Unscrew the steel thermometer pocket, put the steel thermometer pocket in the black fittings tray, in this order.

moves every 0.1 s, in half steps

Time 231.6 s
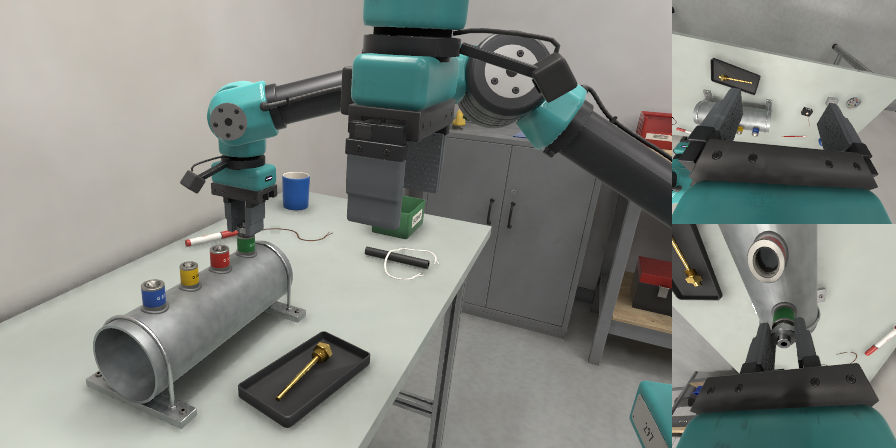C521 R469581451500600500411500546027 L519533351500600500456500410094

R500500500498396501500
R500500500498396501500
R500500500498396501500
R500500500498398501500
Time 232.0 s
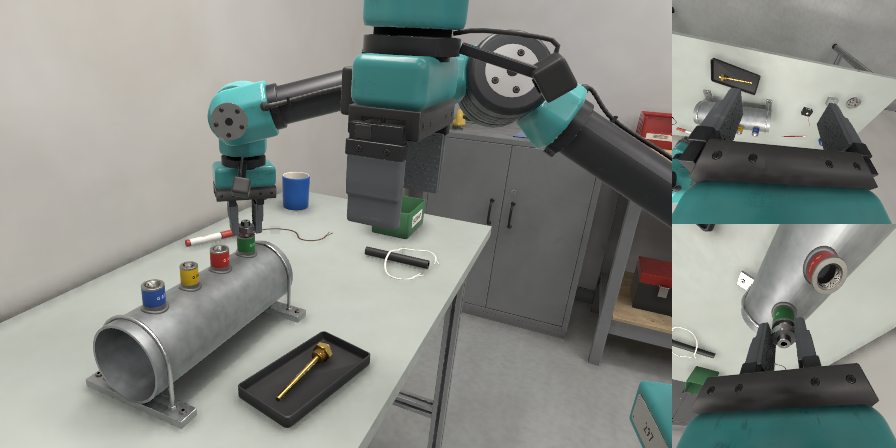C521 R469581451500600500409500460027 L519533351500600500456500410094

R500500500498396501500
R500500500500396500500
R498500501500396500500
R498500501498396501500
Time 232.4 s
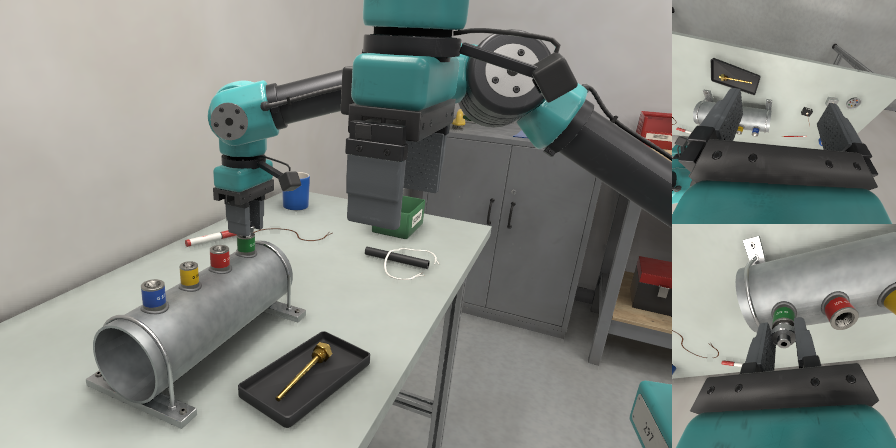C521 R469581451500600500465500406027 L519533351500600500456500410094

R498500501498394501500
R498500501500396500500
R498500501498396501500
R498500501498394501500
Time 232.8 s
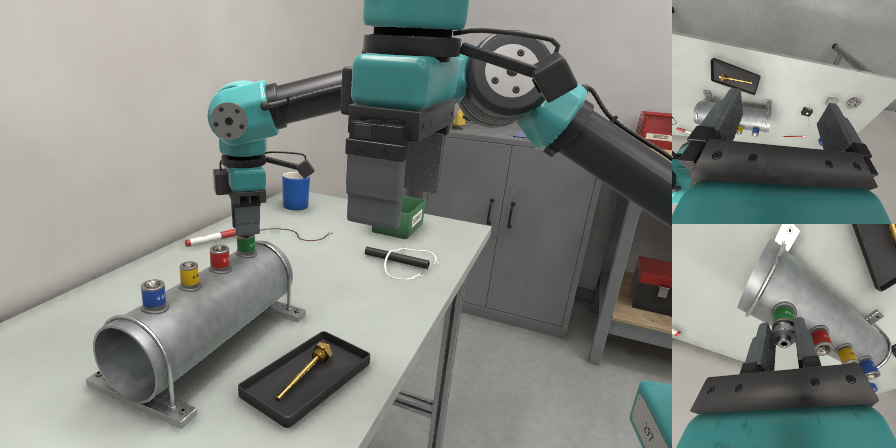C521 R469581452500600500543500410027 L519533351500600500456500410094

R500500500500394500500
R500500500498396501500
R499500498498396501500
R499500498500394500500
